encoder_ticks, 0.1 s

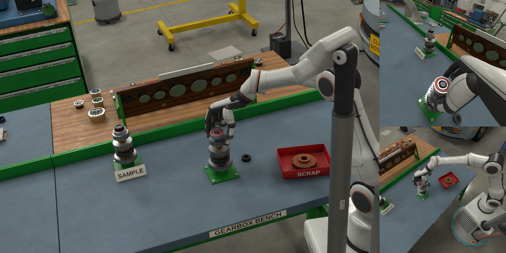R joints -27 21 95 31 43 -47, 585 417 177, -22 26 -94, 76 65 0, 47, tips 22 19 177, 21 112 178, 9 62 93, -13 58 82, -32 59 74. Torso joints 516. Base. Camera -1033 524 1249, 85 0 -53, -8 -99 -12
1744,2290,3127,2403,2538,1515,47,22,19,177,21,112,178,9,62,93,-13,58,82,-32,59,74,516,0,0,2048

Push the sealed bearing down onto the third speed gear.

1744,2290,3127,2403,2538,1515,47,22,19,177,21,112,178,9,61,103,-14,57,89,-31,57,80,517,0,0,2048
